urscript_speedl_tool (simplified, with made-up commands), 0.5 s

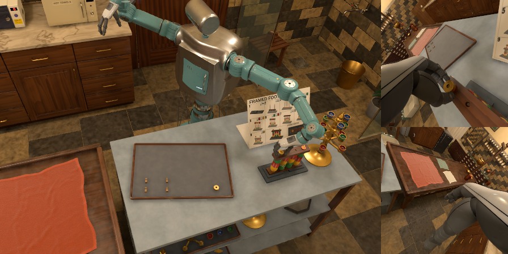R -362 967 1535, 0 100 0, -65 0 -76, 96, tips 15 -12 123, 21 106 124, 4 106 125. L 560 1288 990, 1 100 0, 100 -1 7, 24, tips 14 -28 124, 24 -70 125, 6 -64 124. Base. Camera 2281, 5 75 66, 100 -7 0

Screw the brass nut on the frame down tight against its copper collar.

right: speedl(in_tool([0.000, 0.000, 0.000, 0.00, 0.00, 0.00]), a=5)
right: rq_move(0)
right: set_thumb([0.000, 0.000, 0.000])
right: set_index([0.000, 0.000, 0.000])
right: set_middle([0.000, 0.000, 0.000])
left: speedl(in_tool([0.001, 0.000, -0.001, 0.01, -0.01, -0.89]), a=5)
left: rq_move(187)
left: set_thumb([0.000, 0.002, 0.000])
left: set_index([0.001, 0.004, 0.001])
left: set_middle([0.000, 0.000, 0.000])
set_base([0.000, 0.000, 0.000])
